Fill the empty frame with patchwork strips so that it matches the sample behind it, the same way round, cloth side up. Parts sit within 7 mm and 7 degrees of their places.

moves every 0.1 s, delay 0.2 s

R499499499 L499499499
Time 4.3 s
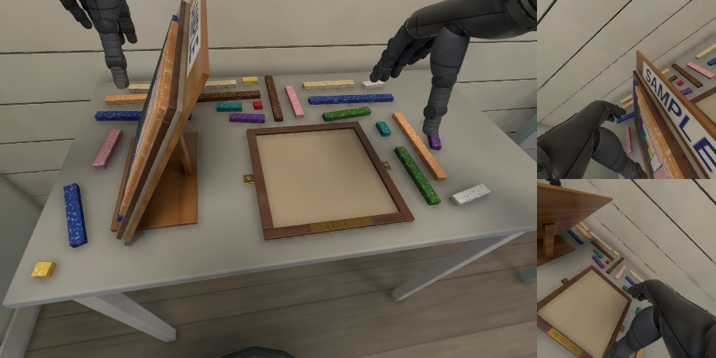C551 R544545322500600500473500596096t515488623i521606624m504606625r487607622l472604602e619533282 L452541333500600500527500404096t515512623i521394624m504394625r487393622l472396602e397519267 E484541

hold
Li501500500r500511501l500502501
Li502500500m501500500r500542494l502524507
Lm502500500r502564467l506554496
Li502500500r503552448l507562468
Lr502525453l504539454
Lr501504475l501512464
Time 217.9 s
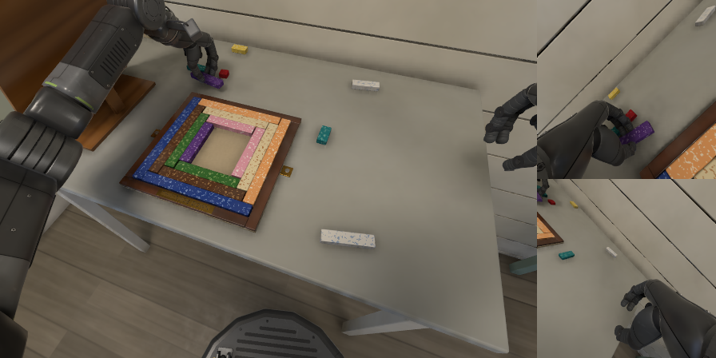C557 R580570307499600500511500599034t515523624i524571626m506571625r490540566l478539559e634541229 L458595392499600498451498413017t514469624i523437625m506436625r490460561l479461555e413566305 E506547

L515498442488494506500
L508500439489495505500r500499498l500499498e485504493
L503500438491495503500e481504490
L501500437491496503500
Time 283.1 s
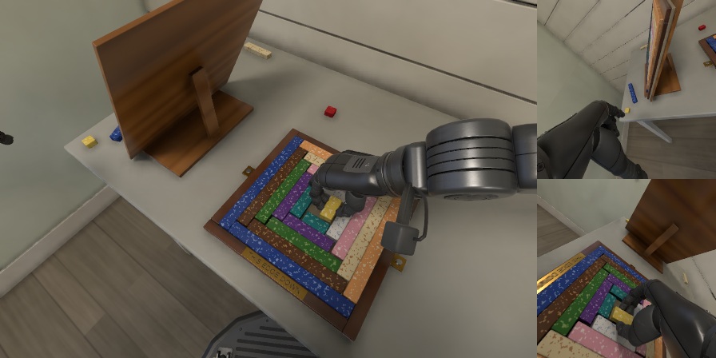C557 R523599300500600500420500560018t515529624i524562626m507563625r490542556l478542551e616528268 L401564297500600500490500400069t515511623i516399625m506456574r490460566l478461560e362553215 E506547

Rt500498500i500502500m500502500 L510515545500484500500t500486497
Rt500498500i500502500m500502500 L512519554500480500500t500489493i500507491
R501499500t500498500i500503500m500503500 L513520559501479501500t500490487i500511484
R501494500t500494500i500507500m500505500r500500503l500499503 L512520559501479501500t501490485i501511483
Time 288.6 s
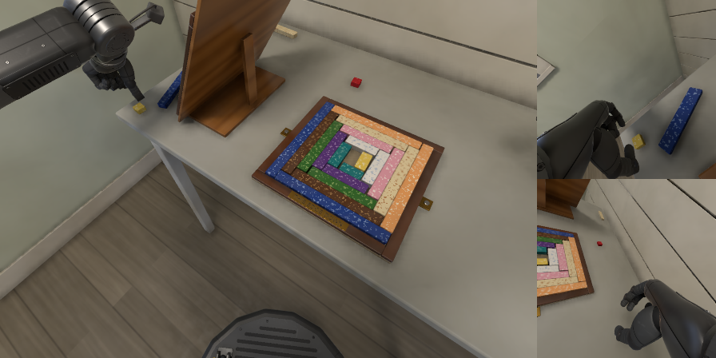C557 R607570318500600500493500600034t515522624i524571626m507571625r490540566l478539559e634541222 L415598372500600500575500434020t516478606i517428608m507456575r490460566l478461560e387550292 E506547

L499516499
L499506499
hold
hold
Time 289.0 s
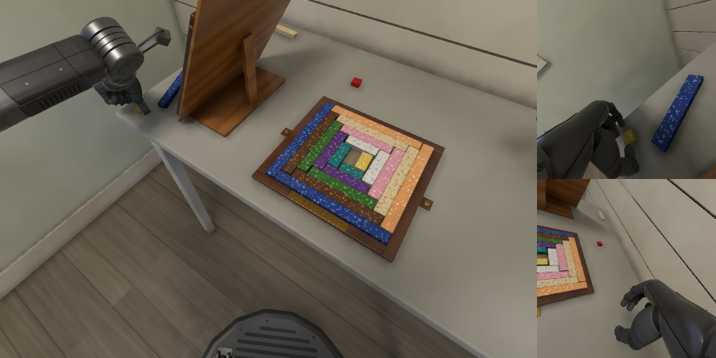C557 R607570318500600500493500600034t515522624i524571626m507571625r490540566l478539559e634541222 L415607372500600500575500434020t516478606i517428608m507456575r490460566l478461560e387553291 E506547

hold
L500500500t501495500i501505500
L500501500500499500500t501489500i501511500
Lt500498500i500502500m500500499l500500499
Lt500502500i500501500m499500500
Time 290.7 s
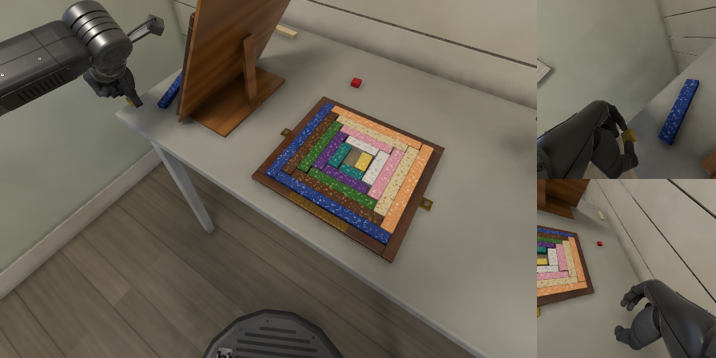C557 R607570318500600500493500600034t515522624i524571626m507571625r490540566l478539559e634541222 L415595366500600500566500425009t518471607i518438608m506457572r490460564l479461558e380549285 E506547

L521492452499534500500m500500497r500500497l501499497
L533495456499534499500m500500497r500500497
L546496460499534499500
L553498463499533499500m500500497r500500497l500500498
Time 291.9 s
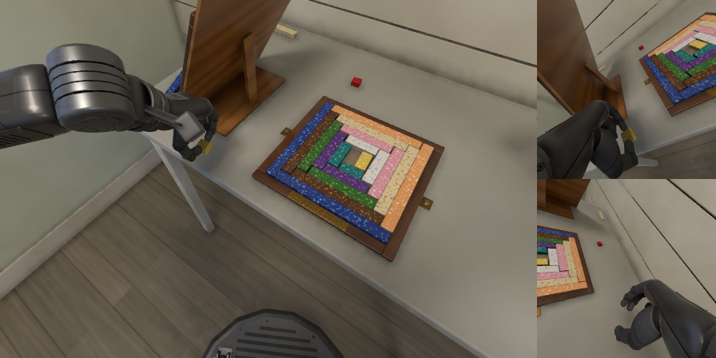C557 R607570318500600500493500600034t515522624i524571626m507571625r490540566l478539559e634540222 L472590326500600500451500413009t518471607i518438609m507456563r490459557l479459551e383547288 E506547

L565503502500506500500
L565503506500504499500e561500535
L564503509e561499528
L564503511e563501523
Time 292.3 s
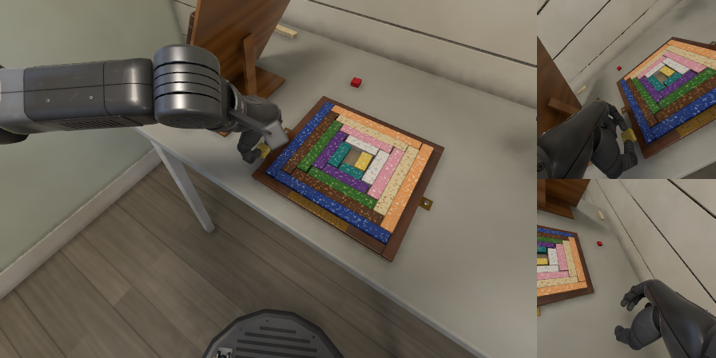C557 R607570318500600500493500600034t515522624i524571626m507571625r490540566l478539559e634540222 L500592326499600499442499419009t518471607i518438609m507456563r490457556l478459551e406548305 E506547

L564504511e564503517
L562505512e563503512
L555506511
L545509509
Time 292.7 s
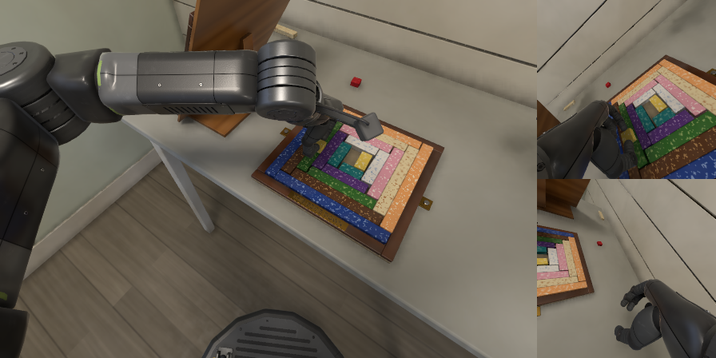C557 R607570318500600500493500600034t515522624i524571626m507571625r490540566l478539559e634541222 L526594331500600499441499419009t518471607i518438609m507456563r490457556l478459551e432548312 E506547

L529511506
L515511503
L504507502
hold
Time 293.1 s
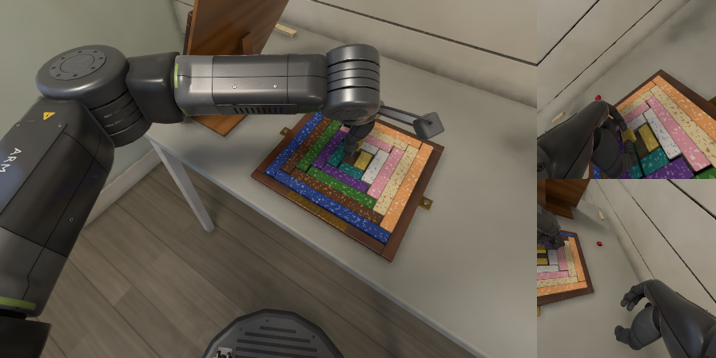C557 R607570318500600500493500600034t515522624i524571626m507571625r490540566l478539559e633540222 L540598334500600500441499419009t518471607i518438609m507456563r490457556l478459551e446551312 E506547

L498499500
hold
L499499499
L499501499500502500500
L499503498500504500500
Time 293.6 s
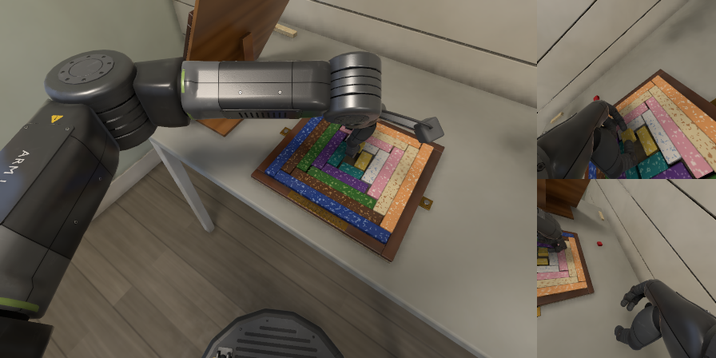C557 R607570318500600500493500600034t515522624i524571626m507571625r490540566l478539559e634540222 L541599334500600500442500419009t518471607i518438609m507456563r490457556l478459551e446551312 E506547

L498505498
L498507498
L499507499
L499506500
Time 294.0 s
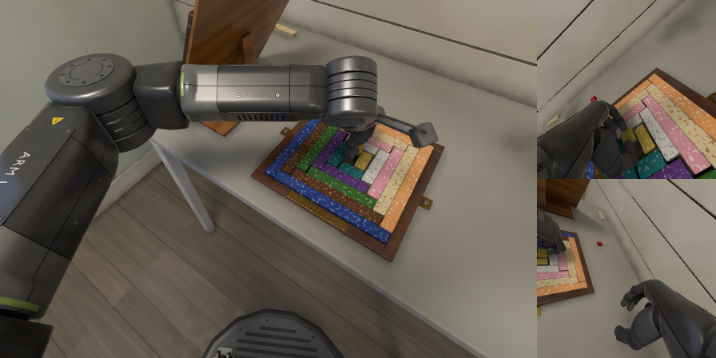C557 R607570318500600500493500600034t515522624i524571626m507571625r490540566l478539559e634540222 L541602333500600500439500421009t518471607i518438609m507456563r490457556l478459551e445553312 E506547

hold
hold
L499499499
hold
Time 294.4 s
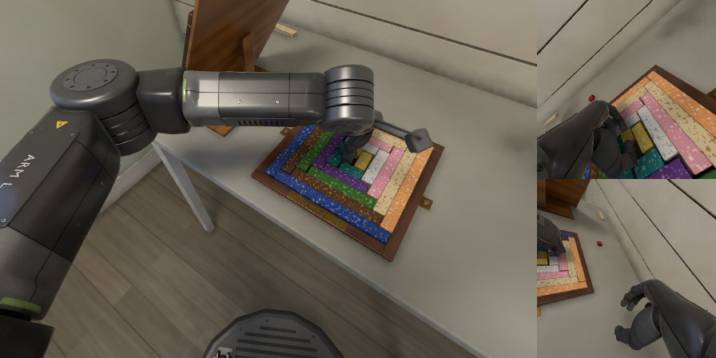C557 R607570318500600500493500600034t515522624i524571626m507571625r490540566l478539559e634540222 L541604334500600500439500421009t518471607i518438609m507456563r490457556l478459551e445554312 E506547

hold
Rt500496501i499505501m499496498 Lt498495497i502509495m500499500
Rt500486502i497517502m498483487
Rt500475501i495524501m499474469
Rt500472498i493528497m500477460
Rt500478497i494519496m501490468
Rm501498480
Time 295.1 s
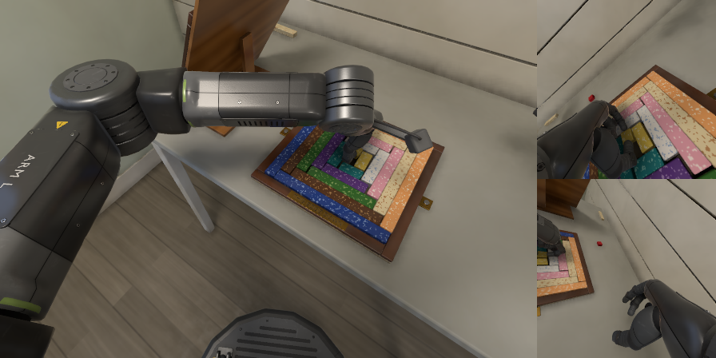C557 R607570318500600500493500600051t515504626i520591628m505549604r490540566l478539559e634540222 L541604333500600500439500421009t517471607i518438609m507455563r490457556l478459551e445554312 E506547

Rm501500490
hold
hold
Rm500500499
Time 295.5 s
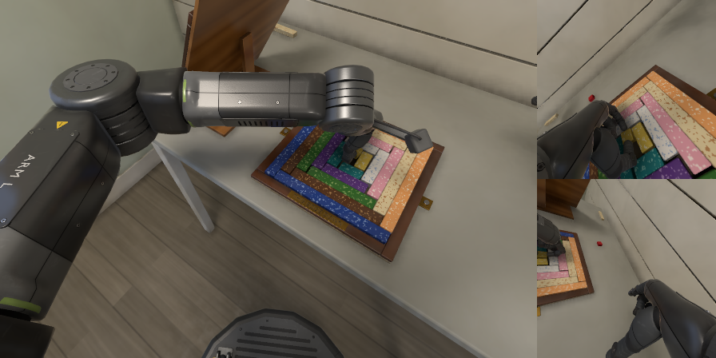C557 R607570318500600500493500600071t515488623i515604624m506543576r490540566l478539559e634540222 L541604333500600500439500421009t517471607i518438609m507455563r490457556l478459551e445554312 E506547

hold
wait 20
Lt500495497i501508496
hold
hold
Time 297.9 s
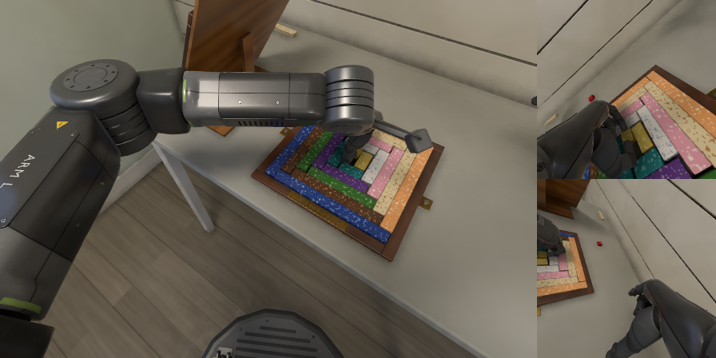C557 R607570318500600500493500600071t515488623i515604624m506543574r490540566l478539559e634540222 L541604334500600500439500421009t517470607i518438609m507455563r490457556l478459551e445554312 E506547

hold
hold
R493502508500502500500t500506502i500498501 Lt500496498i501507497
R485505518500504500500t500512501i500493501 L499498499t500498499i500503499
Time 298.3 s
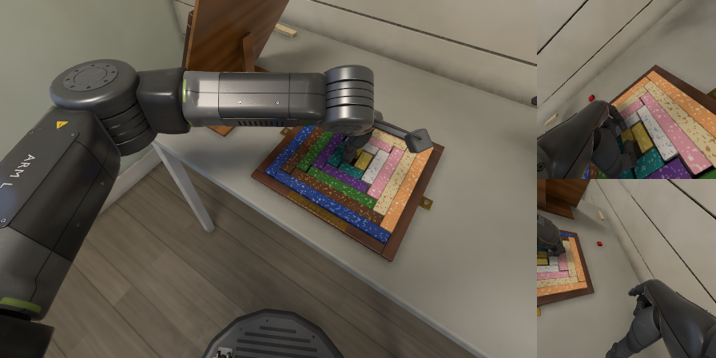C557 R607570318500600500493500600071t515488623i515604624m506543574r490540566l478539559e634540222 L541604334500600500439500421009t517471607i518438609m507455563r490457556l478459551e445554312 E506547

R475509532500507500500t500515501i500488501 Lt500501500i500499500
R468512542500510500500t500511499i499488499
R464515548500511500500t500508494i500488492e483474555 L499498499t500503500i500498500
R463515550501512499500t500510488i500488485 L499496499t500503500i500495500m500500501r500501501l500500501
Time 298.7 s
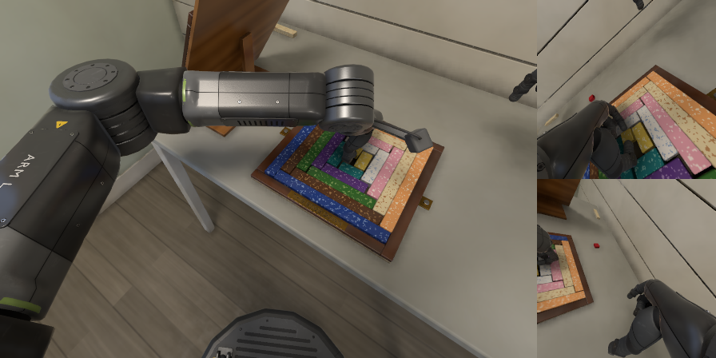C557 R598573330500600500502500600050t515502624i515592625m506543574r490540566l478539559e631534235 L540604334500600500439500421010t517471607i518437609m507455563r490457556l478459551e445554312 E506547

R464514550501512499500t501511484i501489484 L499489499t500507500i499491499m500501505r500502504l500501503
R463515550501512500500t501510487i501490490 L498480498t500505499i499493499m500502507r500501503e501487500
R463515550501512500500t501507493i501495496 L490469496500498500500m500502507r500501506l501502506e494480501
R463514549501512500500t500503497 L478463492501496500500m500500506r500501505l500500503
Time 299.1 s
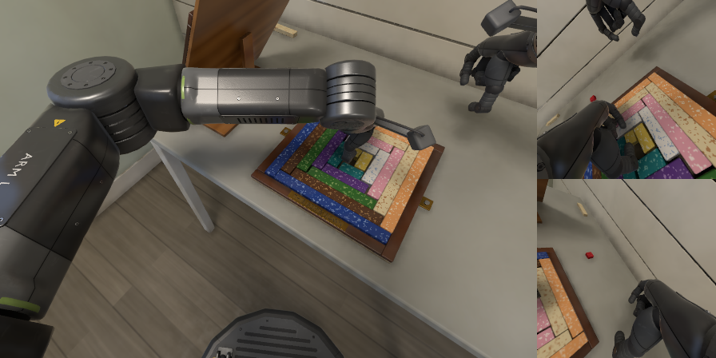C557 R584581351500600499519501598030t516515609i516577609m506543574r490540566l478539559e620526259 L540600333500600500439500421020t517477607i517429608m507456567r490459559l478459553e445552312 E506547

R463515549501512500500t500505499i500497500 L460469486500493500500m500500505r500500504l500500503
R463514550501512500500t500502499i501497499e448507550 L447476483500490500500r500500502l500500502
R463515550501512499500t500501500i500498500e441510548 L438481481500488500500r500500502
R464514548501511499500i500499500e438515542 L437482483500488501500
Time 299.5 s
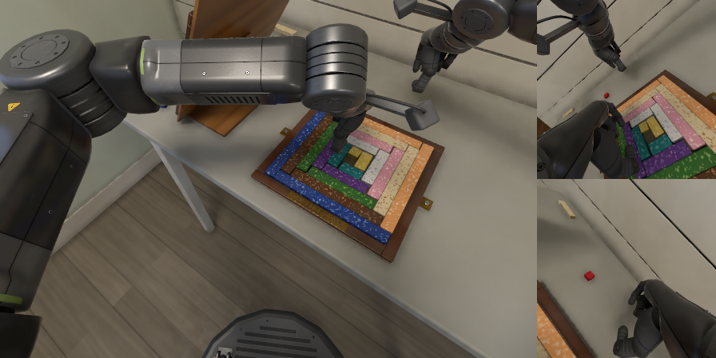C557 R569587371499600499535501594022t516521606i517573608m506543574r490540566l478539559e602527281 L526588329500600500446501416021t517478606i517428608m506457574r490459564l478460557e433545312 E506547

R469512542501510500500t500502499i500497499m500500499r500501499l500500499 L437484486499489501500l500500501
R475509536501509500500t500501500i500499500m499500500r500501500l501500500 L437485490499490501500r500500501e446491482
R482507525501506500500t500502500i500497500r500500499 L435486493499490501500e443494477
R488504515501504500500i500501501m500500501r500500501 L434486495499491501500l501501501e443496471
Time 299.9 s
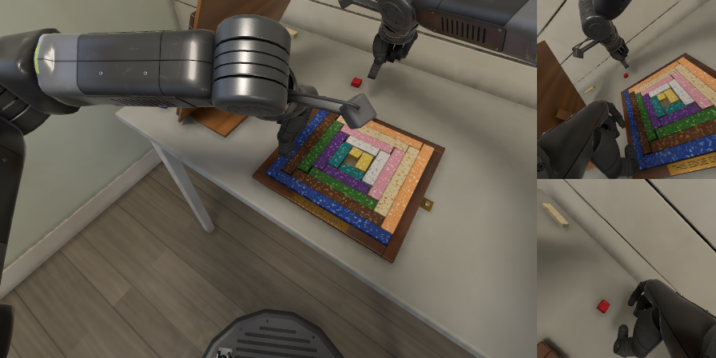C557 R557593389499600499548501588020t516522606i517570607m506543574r490540566l478539559e578534295 L501581323500600501460501408021t517478606i517428608m506457574r490459565l478460559e412541307 E506547

R496501507 L435487498500491500500e443498465
L435488500500491500500
L436488502500492501500
L436488503499493501500
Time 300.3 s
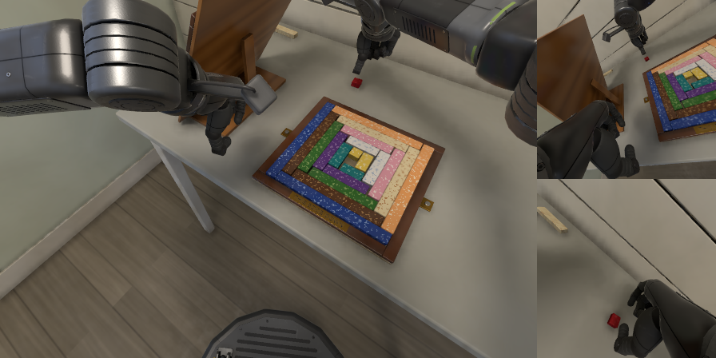C557 R554595394499600499551501586020t516523606i517571608m506543575r490540566l479539559e570537298 L475576323501600501473501404021t517478606i517428608m506457574r490459566l479461560e389540293 E506547

L436488503499493501500
L437489503500493501500
L444490503500493500500
L454492503500494500500
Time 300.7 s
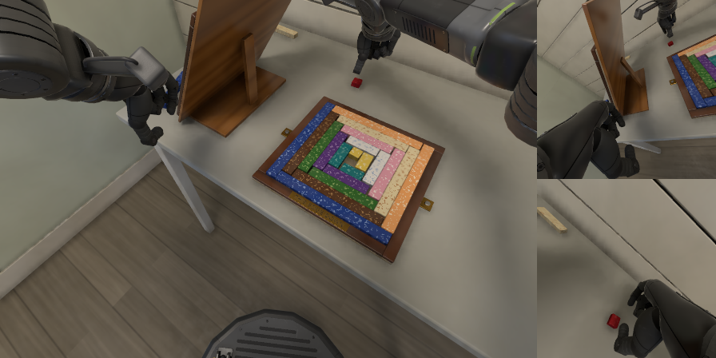C557 R554595394500600500551500586020t516523606i517571608m506543575r490540566l479539559e571537298 L448572324500600500483500402021t517478606i517428608m506457574r490459566l479461560e372542272 E506547

R501499499 L468494502
L480495501500498501500
L491496500
L497498499
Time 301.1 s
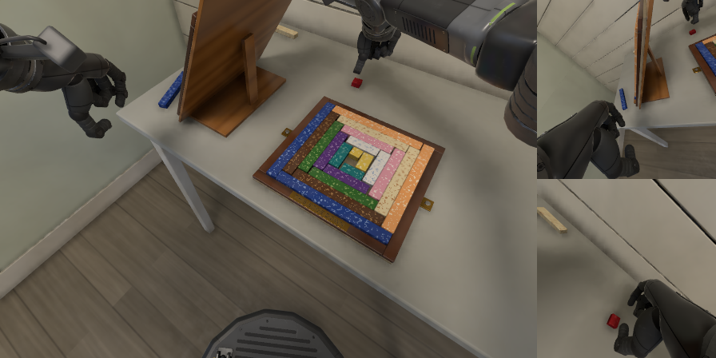C557 R554595394500600500551500586020t516523606i517571608m506543575r490540566l479539559e571537298 L434570326500600500488500401021t517478606i517428608m506457574r490459566l479461560e366544261 E506547

hold
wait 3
R502498498 L502498499
hold
L502498499
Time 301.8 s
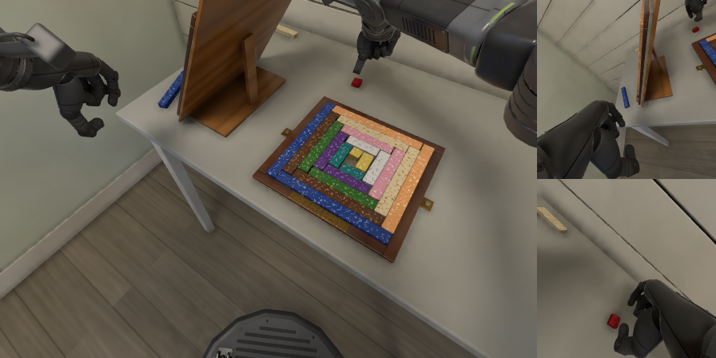C557 R554595394500600500551500586020t516523606i517571608m506543575r490540566l479539559e571537298 L432570325500600500489500401021t517478606i517428608m506457574r490459566l479461560e366544260 E506547

R502499499
hold
R501499499
R501503499
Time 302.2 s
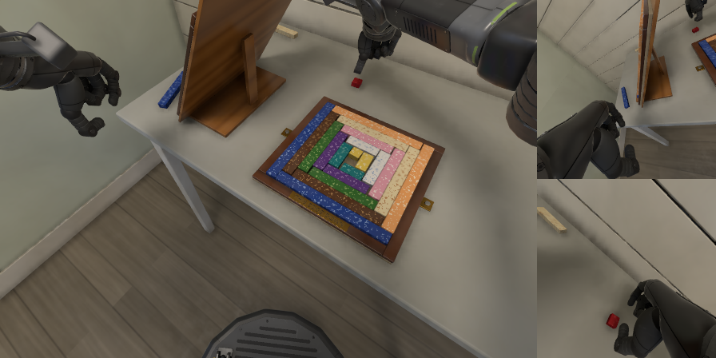C557 R554595394500600500551500586020t516523606i517571608m506543575r490540566l479539559e571537298 L433570325500600500489500401021t517478606i517428608m506457574r490459566l479461560e366544260 E506547

R501510498
R501518498
R501524498500500499500
R501523498
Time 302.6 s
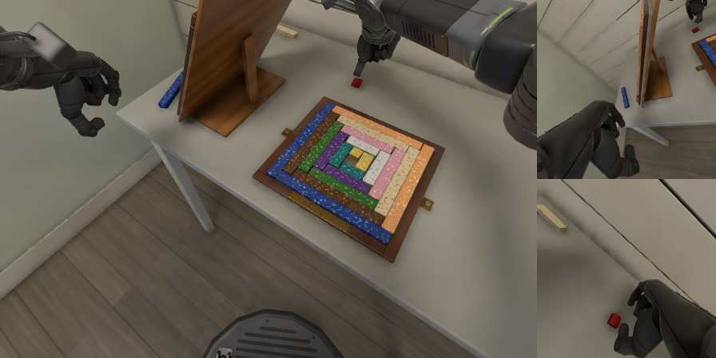C557 R554599394500600500551501586020t516523606i517571608m506543575r490540566l479539559e571539298 L433570326500600500489500401021t517478606i517428608m506457574r490459566l479461560e366544260 E506547

R501518498
R501509499501500500500
hold
R501499499
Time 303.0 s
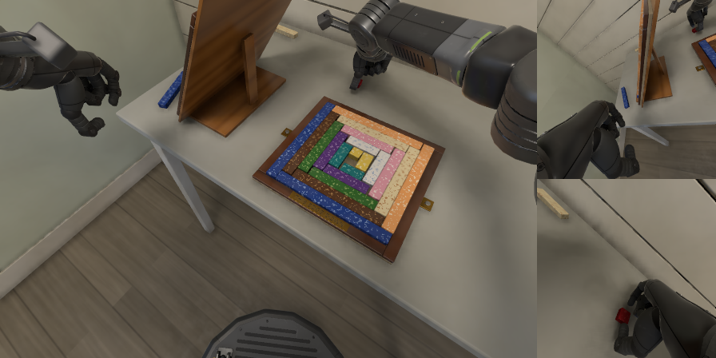C557 R555607393501600500551500586020t516523606i517571608m506543575r490540566l479539559e571544299 L433570325500600500489500401021t517478606i517428608m506457574r490459566l479461560e366544260 E506547

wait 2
R500499498t501505500i500494500
R500500498500500501500t501511500i501490500
Rt500502500i500498499m500500499r500500499
Rt500498500i500499500
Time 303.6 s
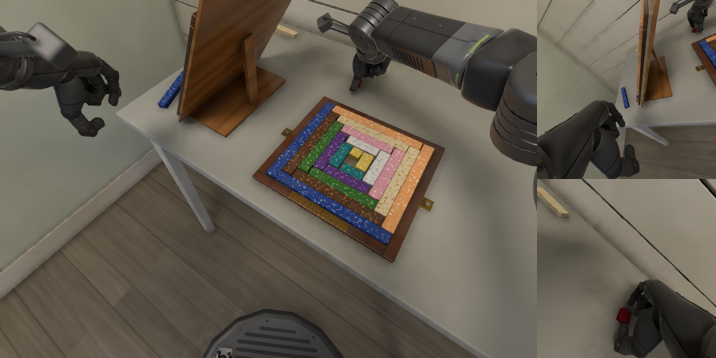C557 R555607393500600500551500586013t517527606i517566608m506543575r490540566l479539559e571544299 L433570325500600500489500401021t517478606i517428608m506457574r490459566l479461560e366544260 E506547

Ri500498500
Rt500500499i501494499m500500499r500500499l500500499
Rt500501500i500498500m500500501r500500501l499500500
Rt500504500i500497500l500500501
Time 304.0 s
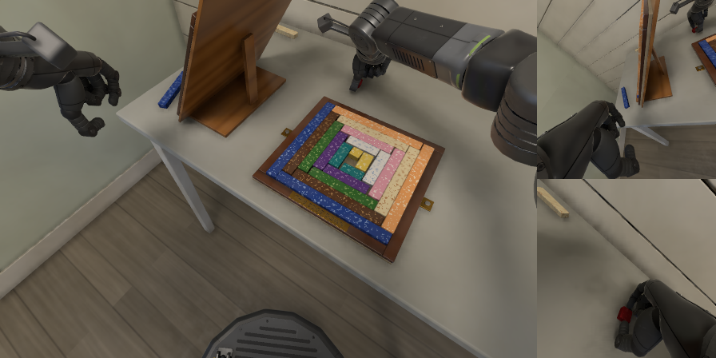C557 R555607393500600500551500586013t517525606i518564608m506543574r490540566l479539559e571544299 L433570326500600500489500401021t517478606i517428608m506457574r490459566l479461560e366544260 E506547

Rt501504501r500500501l500500501
R501497499t500505500
R501488499t500501499i500498499r500500499
R500478497500499500500t501503498i501496498m500500498r500500497l500501498 L501499499
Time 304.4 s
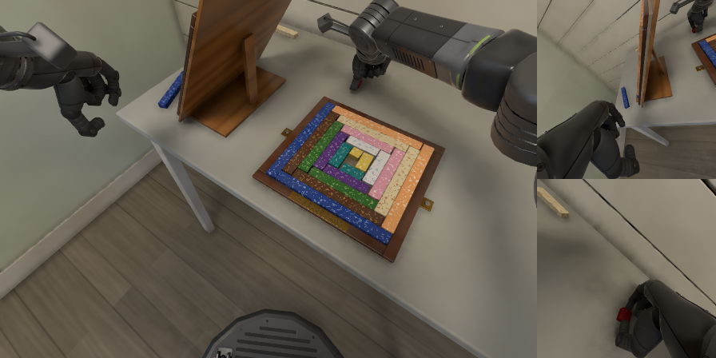C557 R555607393500600500551500586009t517529607i518562608m506543574r490540567l479539560e571544299 L433570326500600500489500401021t517478606i517428608m506457574r490459566l479461560e366544260 E506547

R497470485500491500500i501495497m500500497l501500497e522475492
R494469471500482500500t501505498i501494497m500500497r500500497l501500497e540469484
R493478460500475500500t500506498i501493497m500500497r500500497l501501497e549474478
R490491453500470500500t499506497i501492497m500500497r500500497l501500497e550486475
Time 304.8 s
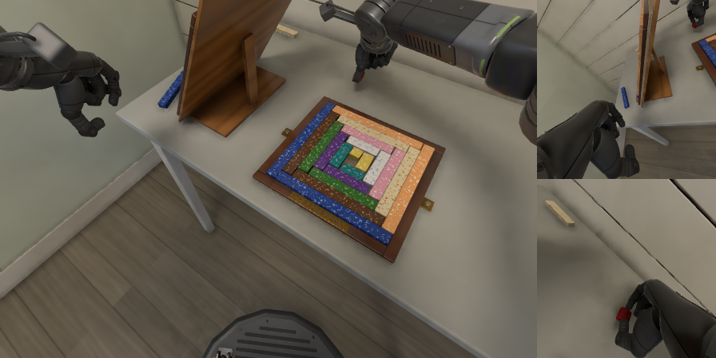C557 R553597388500600500540500592009t518529607i518562608m506543572r490540564l479539557e580535295 L433570325500600500489500401021t517478606i517428608m506457574r490459566l479461560e366544260 E506547

R489500450499468500500m500500497r500500497l500500498e546493474
R488500449499468501500m500500497r500500497l500500498e542496473 Le500497499
R488499450499468501500e537499473
R488499450499468501500m500500497r500501497l500501498e532502475
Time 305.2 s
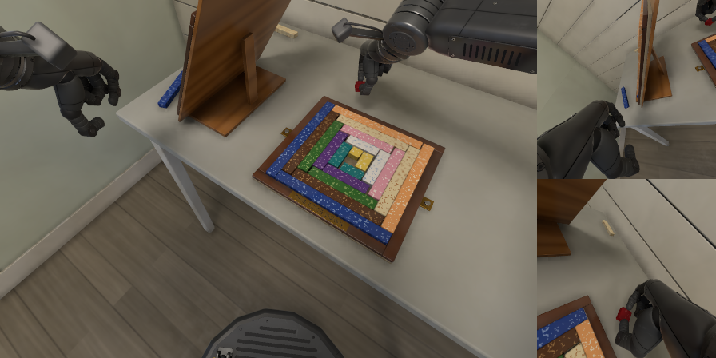C557 R548594369501600500498500600008t517529607i518562609m506543568r490540560l479540554e599530284 L433569325500600500489500401021t517478606i517428608m506457574r490459566l479461560e366543260 E506547

R488500450499467501500e529503475
R488501450499467500500m500500497l500501498
R488500451500467500500
R488502451500469501500m500501498r500501499l500501499
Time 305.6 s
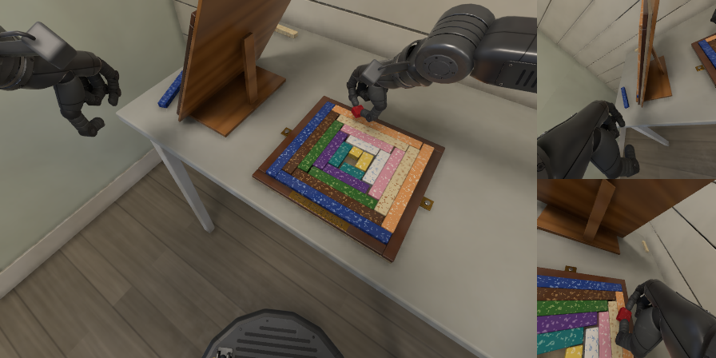C557 R543595349500600500455500589008t517529607i518562609m506543565r490541557l478541552e611531275 L433570326500600500489500401021t517478606i517428608m506457574r490459566l479461560e366543260 E506547

R490504457500472501500
R492507464499477500500
R494510476499484500500m500501499r499501499
R497510486499491501500
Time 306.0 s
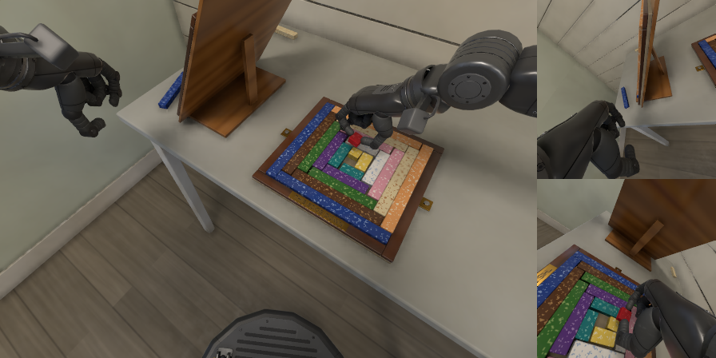C557 R539597332500600501424500565009t517529607i518562609m506544563r490542557l478542551e617535268 L433570326500600500489500401021t517478606i517428608m506457574r490459566l479461560e365543261 E506547

R499507493
Re500498500
hold
hold
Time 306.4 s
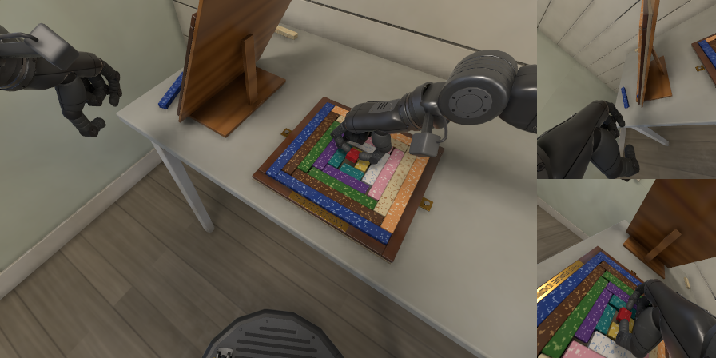C557 R538600329499600500419500559009t517529607i518562609m506545562r490542556l478542551e618537267 L433570326500600500489500401021t517478606i517428608m506457574r490459566l479461560e365543260 E506547

R499501500500499500500
R499504501500498499500
R500507501
R501508500
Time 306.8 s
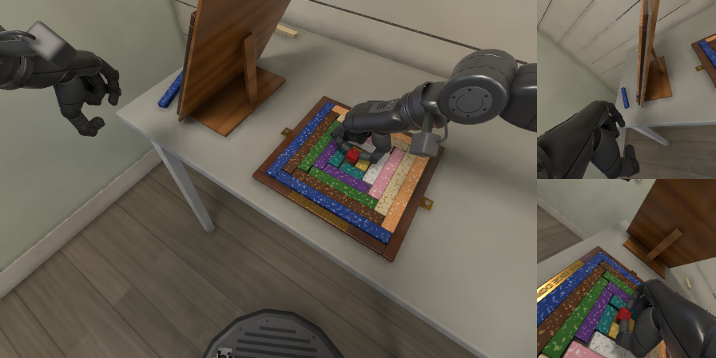C557 R538600329500600500419500558009t517529607i518562609m506545562r490542556l478542551e618536268 L433569326500600500489500401021t517478606i517428608m506457574r490459566l479461560e366543260 E506547

R501507499
R500506499
hold
hold
